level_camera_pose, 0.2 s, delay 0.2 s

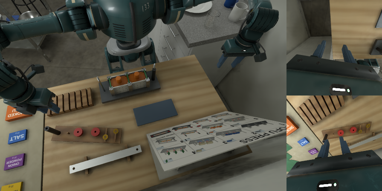R -336 468 180, 0 100 0, 100 0 1, 34. L 365 487 399, 1 100 0, -100 1 -2, 54. Base. Camera 669, 0 89 45, 100 1 0
R416617295500600500600500501034 L591622350501600500400501498054 B500500500

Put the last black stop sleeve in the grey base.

R400630285500600500600500502034
